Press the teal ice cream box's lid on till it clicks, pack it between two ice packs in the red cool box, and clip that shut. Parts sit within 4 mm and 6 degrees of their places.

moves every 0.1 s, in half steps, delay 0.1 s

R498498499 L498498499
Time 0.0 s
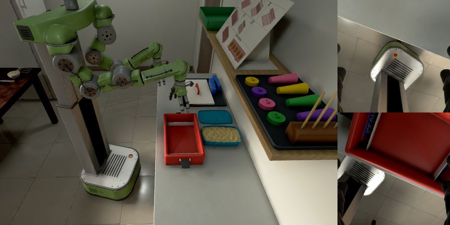C539 R520682494501600505547504412126t518426647i518574647m482574647r482426647e443630483 L486699594506600498537496407126t518574647i518426647m482426647r482574647e413663576

B500500498
B500501491
B500502483
B500504474
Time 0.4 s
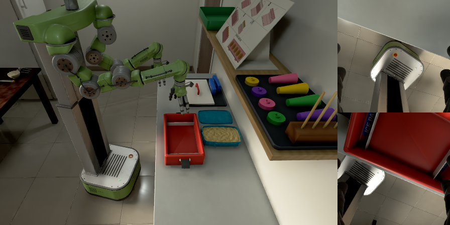C539 R519682492501600505545504411126t518426647i518574647m482574647r482426647e442630483 L488699593506600497535496406126t518574647i518426647m482426647r482574647e414663575

B500505466
B500505458
B501506451
B501507445
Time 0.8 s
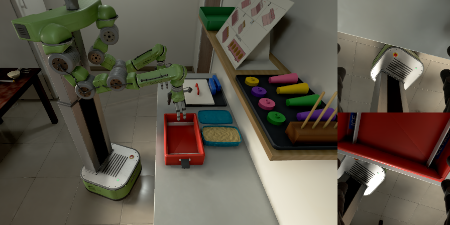C539 R515682478502600505535504406126t518426647i518574647m482574647r482426647e438630478 L494699582505600497524496403126t518574647i518426647m482426647r482574647e419663573

B500508438
B500508433
B501509428
B501510425
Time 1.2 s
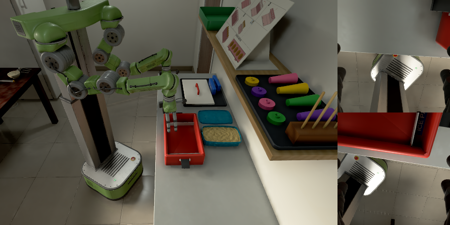C539 R503682455503600504516504401126t518426647i518574647m482574647r482426647e428630471 L503699561505600496505496400126t518574647i518426647m482426647r482574647e427663568

B501510422
B501510420
B501510419
B501510419
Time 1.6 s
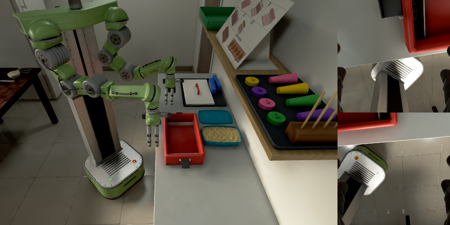C539 R483682431504600504492504400126t518426647i518574647m482574647r482426647e414630464 L509699534503600495481496402126t518574647i518426647m482426647r482574647e436663558

B501510420
B500510422
B500510424
B501509428
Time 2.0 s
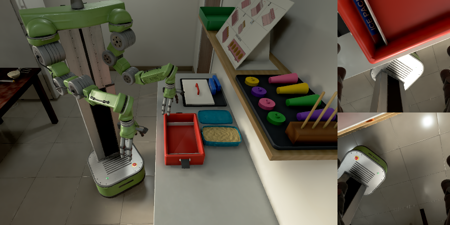C539 R457682412505600503468504405126t518426647i518574647m482574647r482426647e398630461 L507699505502600494458496410126t518574647i518426647m482426647r482574647e443663547

B501509432
B500508438
B500507443
B501506450
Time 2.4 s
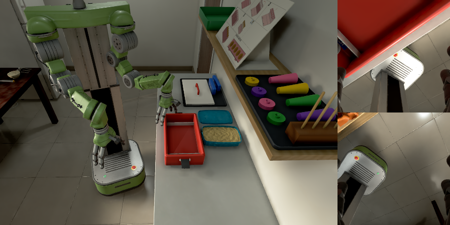C539 R433682401505600502449504414126t518426647i518574647m482574647r482426647e384630461 L501699483501600494440496420126t518574647i518426647m482426647r482574647e446663536

B501505457
B500504465
B500504473
B500503481
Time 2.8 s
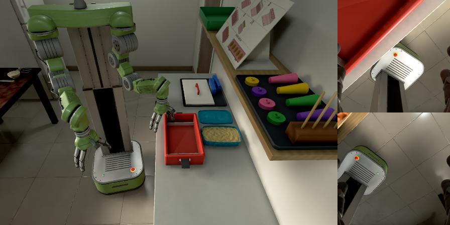C539 R417682397505600501439504421126t518426647i518574647m482574647r482426647e376630463 L494699470500600494431496428126t518574647i518426647m482426647r482574647e447663529

B500501490
B500503497
B502514500
B505527501
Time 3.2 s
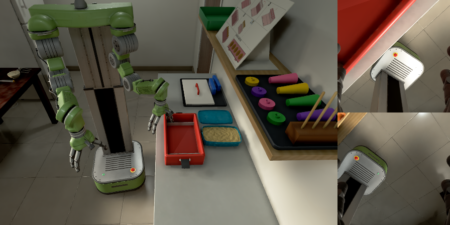C539 R414682397506600501437504423126t518426647i518574647m482574647r482426647e374630464 L493698467500600494429496430126t518574647i518426647m482426647r482574647e447663527

B506533500
B505531500
B504521500
hold
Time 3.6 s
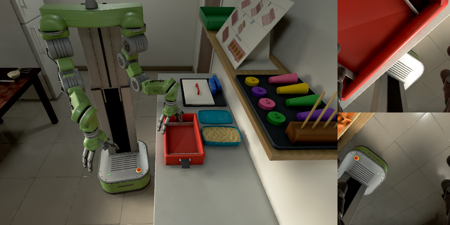C539 R430682397505600501437504423126t518426647i518574647m482574647r482426647e387629464 L509699467499600494429495430126t518574647i518426647m482426647r482574647e460663527

hold
hold
hold
hold
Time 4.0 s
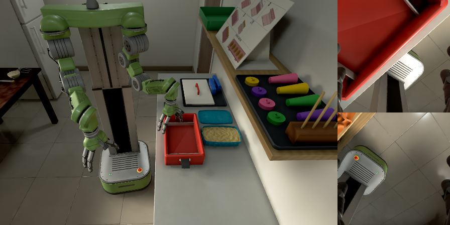C539 R426681397506600501437504423126t518426647i518574647m482574647r482426647e388630464 L506698467501600494429496430126t518574647i518426647m482426647r482574647e462663527

hold
hold
hold
hold
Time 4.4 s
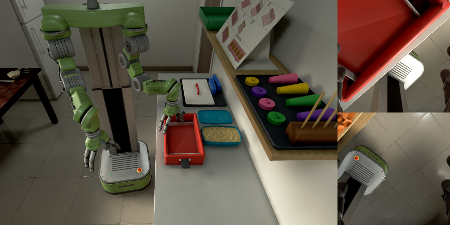C539 R430682397505600501437504423126t518426647i518574647m482574647r482426647e388630463 L509699467500600494429495430126t518574647i518426647m482426647r482574647e462663527

hold
Lt500501500i500499500m500499500r500501500
Lt500508496i500492496m500492496r500508496
Lt500517489i500482490m500482490r500518490
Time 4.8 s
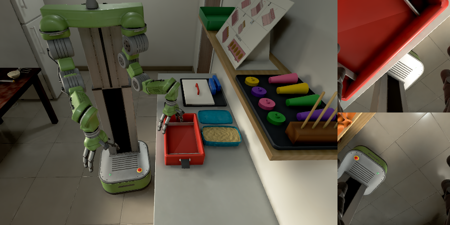C539 R428682397505600501437504423126t518426647i518574647m482574647r482426647e388630464 L507698467500600494429496430126t518575646i518425646m482425646r482575646e462663527

Lt500523484i500476485m500476485r500524485
Lt500519485i500480486m500480486r500520486
Lt500510491
hold
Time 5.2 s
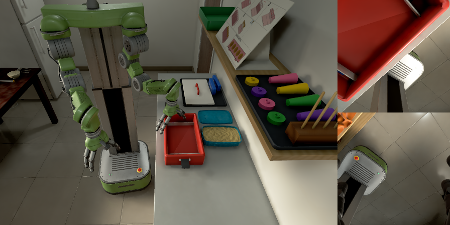C539 R429682397505600501437504423126t518426647i518574647m482574647r482426647e389630463 L508699467500600494429496430126t518600629i518401632m482401632r482599632e462663527

Li500498498m500498498r500502498
hold
R494500500500506500500t500505500i500495500m500495500r500505500 L507500496500496500500t500495504i500505503m500505503r500495503
R486500494498520499500t500510500i500490500m500490500r500510500e493520498 L523500485500490500500i500508506m500508506r500492506e508498491
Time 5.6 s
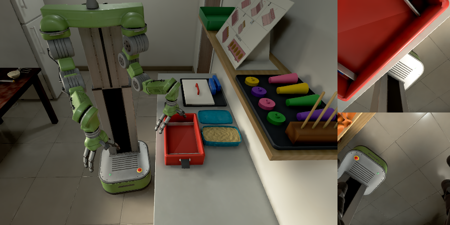C539 R428682397505600501436504423126t518426647i518573647m482573647r482427647e388630464 L508699467500600494429496430126t518601628i518398629m482398629r482602629e462663527

R476500488496532499500t500511500i500489500m500489500r500511500e489530499 L541498490499484498500t500499500i500501501m500501501r500499501e519484480
R472502490495534497500t500509500i500489500m500489500r500511500 L558496518500478494500t500496502i500503502m500503502r500497502e514484492
R474500489495534497500t500507500i500489500m500489500r500511500 L566498547502476491500t500499501i500500499m500500499r500500499e508488506
R474502491497534497500t500505500i500489500m500489500r500511500 L566500566501480489500r500499500e500492515
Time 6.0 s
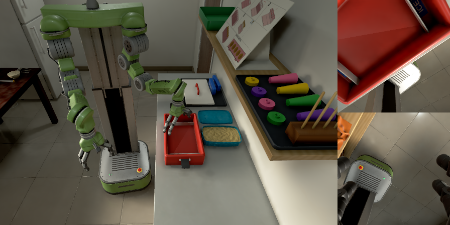C539 R424682394506600496420503439103t518440647i518559647m482559647r482441647e386634464 L519699468503600494439498421126t518596631i518404633m482404633r482596633e465661524

R472500490497534497500t500505500i500489500m500489500r500511500 L566498574500482487500i500499499m500499499e496498516
R472502490497534497500t500506500i500496500m500496500r500504500 L565500577500482487500e498506513
R473502487497534497500t500508500i500496500m500496500r500504500 L565500577500480487500
R473502487497534497500i500500499m500500499r500500499 L566498576498480488500
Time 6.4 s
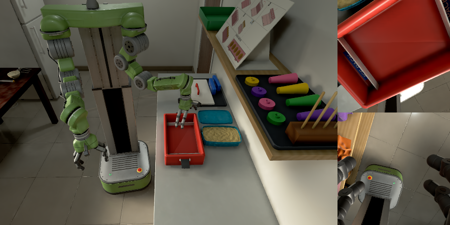C539 R418683391507599492407504462086t518447647i518549647m482549647r482451647e383638464 L534699484511599496451502413126t518596631i518404632m482404632r482596633e465660527

R475500487494534495500t500504500i500487499m500487499r500513499 L566498574498482488500
R474502489494534495500t500498500i500499500m500499500r500501500 L566500576500482487500
R474502489496534495500t500502499i500501500m500501500r500499500 L566500576500482487500
R474500489498534494500i500504500m500504500r500496500 L564500575498482488500
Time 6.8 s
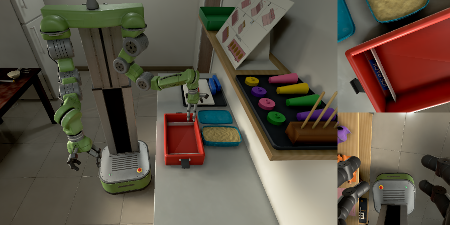C539 R414683388508599488401506484075t518451647i518542646m482542646r482458646e381641465 L547699498519598497463504407126t518596631i518404632m482404632r482596633e468662528

R474502489498534494500t500503500 L564500575498480486500
R474502489496532493500 L565498577498480486500
R474502489496532493500 L566498576498482486500
R473500487496534493500 L566498574496482487500
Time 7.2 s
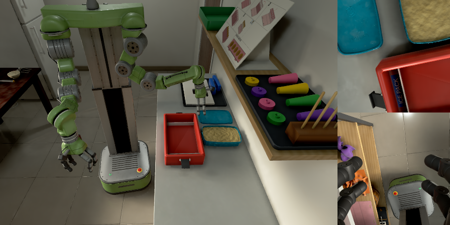C539 R408684384509598483402512513076t518454647i518546647m482546647r482454646e378645465 L564699516529596498479504402126t518596631i518404632m482404632r482596633e473664529

R474502489498534492500 L564500575496482487500
R474502489498532492500 L563500573497482488500
R471502488498532492500 L560498570497484488500
R473502487497534490500 L554498561497486488500
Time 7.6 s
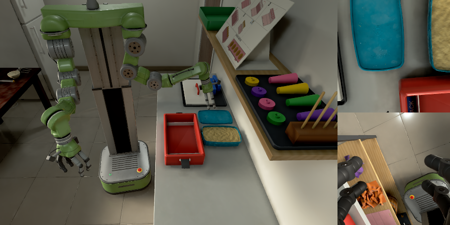C539 R402684381510597479409518537076t518454647i518546647m482546646r482454646e375647465 L579700532536593500493502400126t518596631i518404632m482404632r482596633e482664532

R474500489497534490500 L544498550497488490500
R472502490497532490500 L532498536498492492500
R479502492498526492500 L518498526498494494500
R488500495
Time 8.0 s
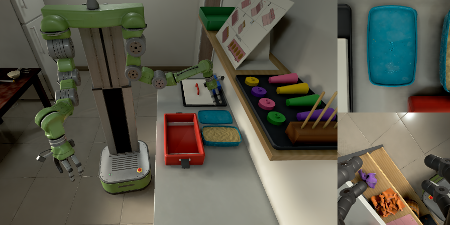C539 R397685378511596474422525558076t518454647i518546646m482546646r482454646e373650465 L589700542541591500500500400126t518596631i518404632m482404632r482596633e488663535

L499498502
hold
hold
hold
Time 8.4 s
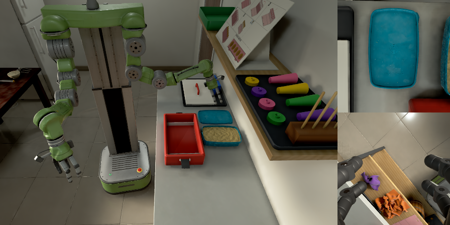C539 R396685378511596474424525560076t518454647i518546646m482546646r482454646e372651465 L589700543542591501501500400126t518596631i518404632m482404632r482596633e489663535

hold
R497496505 L497498503
hold
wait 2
R496502501 L499500502
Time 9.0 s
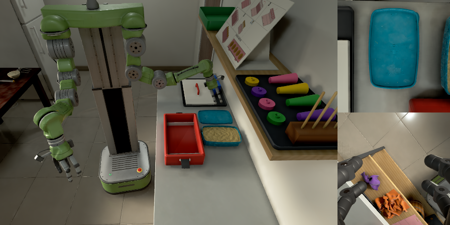C539 R396685378511596474424525560076t518454647i518546646m482546646r482454646e372651465 L589700543542591501501500400126t518596631i518404632m482404632r482596633e489664535

R496514501e500512500 L499512502e504528501
R499530502e501528502 L498528501e504546499
R499542502e500544500 L498542501e502550499
R498548501e500550500 L499548502e500552500
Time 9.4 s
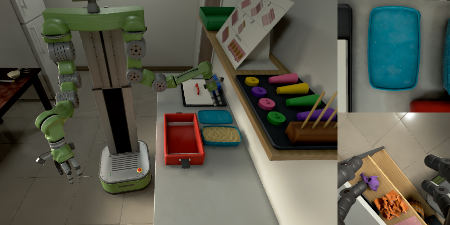C539 R396690378511596474424525560076t518454647i518546646m482546646r482454646e372654465 L589704543542591501501500400126t518596631i518404632m482404632r482596633e489669535

R496556501e500554500 L497556503e498554499
R496556501e501552502 L498554501e496550499
R497548503e501546502 L498546501e498546499
R499538502e500542500 L496538501e500542500
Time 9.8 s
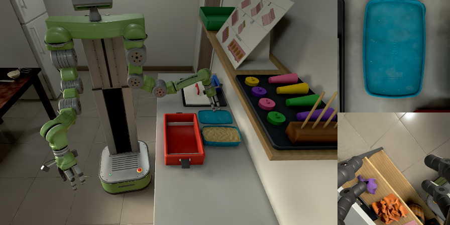C539 R396702378511596474424525560076t518454647i518546646m482546646r482454646e372665466 L589717543542591501501500400126t518596631i518404632m482404632r482596633e489680535

R499524502e501534498 L497524503e502536499
R498510501 L499510502
hold
hold
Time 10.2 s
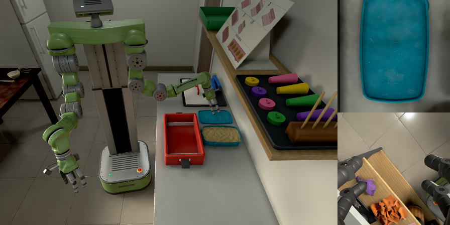C539 R396707378511596474424525560076t518454647i518546646m482546646r482454646e372672465 L589722543542591501501500400126t518596631i518404632m482404632r482596633e489687535

R497502503
hold
L498502501
L504518501499500511500
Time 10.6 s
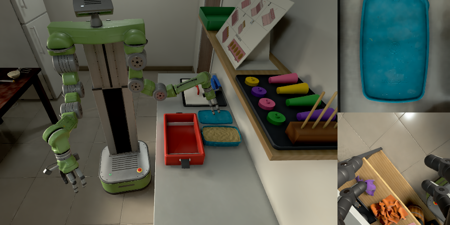C539 R396707378511596474424525560076t518454647i518546646m482546646r482454646e372672465 L589722543542591501501500400126t518596631i518404632m482404632r482596633e489687535

L511538501499500523500
L517550501499500532500
L519558501500500534500
L519558501500500534500
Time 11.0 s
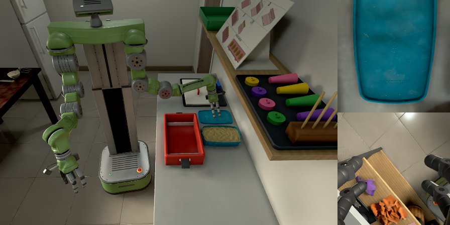C539 R396707378511596474424525560076t518454647i518546646m482546646r482454646e372672465 L592731543524597500501500400126t518596631i518404632m482404632r482596633e498683536

L516556499500500534500
L511550501499500525500
L504546501500500515500
L501540502500500506500
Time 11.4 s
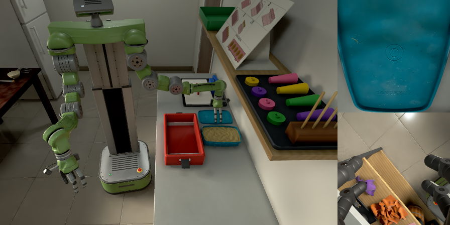C539 R396707378511596474424525560076t518454647i518546646m482546646r482454646e372672465 L595744543502600500501500400126t518596631i518404632m482404632r482596633e515675537

L498532501
L498518501
L498506501
hold
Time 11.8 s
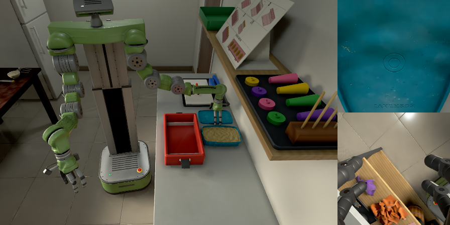C539 R396707378511596474424525560076t518454647i518546646m482546646r482454646e372672465 L595750542500600500501500400126t518596631i518404632m482404632r482596633e519675537

hold
Lt500497503i500503502m500503502r500497502
Lt500491507i500509506m500509506r500491506
Lt500487509i500512508m500512508r500488508
Lt500488508i500511507m500511507r500489507
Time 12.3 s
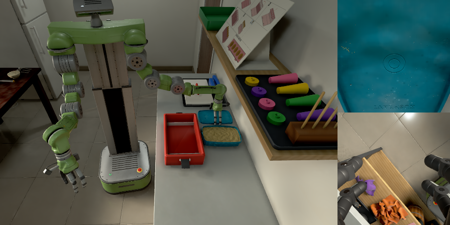C539 R396707378511596474424525560076t518454647i518546646m482546646r482454646e372672465 L595750543500600500501500400126t518594633i518405633m482405633r482595634e518675537

Lt500496503r500493505
Lt500502499i500502501m500502501r500494504
Lt500497501i500507503m500507503r500493503
Lt500489505i500516507m500516507r500483507
Lt500483507i500527510m500527510r500472510
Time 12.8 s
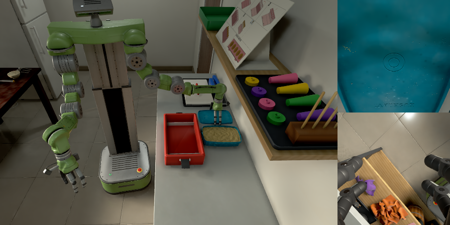C539 R396707378511596474424525560076t518454647i518546646m482546646r482454646e372672465 L595749543501600500501500400126t518586639i518413639m482413639r482587639e519675537

Lt500482507i500529510m500529510r500471510
R496498501499504498500 L496506501
R488500495498516494500
R478502490498526492500 L496504501r500471510
R473500487497532490500 L496486501
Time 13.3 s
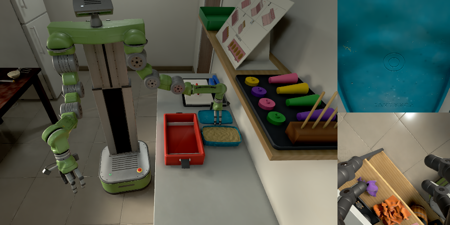C539 R395707378511596473428527564076t518454647i518546646m482546646r482454646e372673465 L595749543501600500501500400126t518585640i518415639m482415639r482585640e519674537

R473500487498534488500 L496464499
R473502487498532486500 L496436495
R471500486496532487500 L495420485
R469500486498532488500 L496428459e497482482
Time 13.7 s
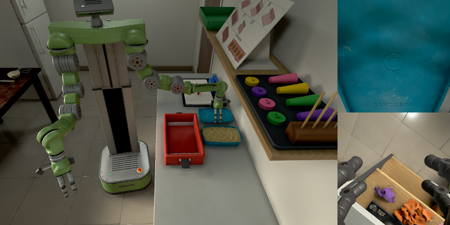C539 R390707374512594468448533579076t518454647i518546646m482546646r482454646e369675465 L595742542501600500501500400126t518585640i518415639m482415639r482585640e517673537

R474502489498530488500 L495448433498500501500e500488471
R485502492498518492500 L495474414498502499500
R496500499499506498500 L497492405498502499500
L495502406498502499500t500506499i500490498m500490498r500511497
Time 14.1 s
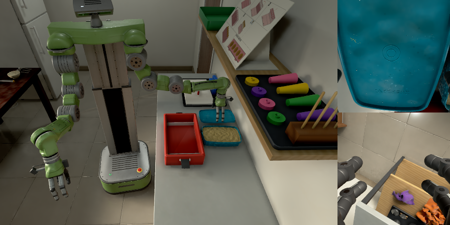C539 R385708371513593465468538587076t518454647i518546646m482546646r482454646e367677465 L594730528502600499501499400126t518573644i518431646m482431646r482568647e516670531

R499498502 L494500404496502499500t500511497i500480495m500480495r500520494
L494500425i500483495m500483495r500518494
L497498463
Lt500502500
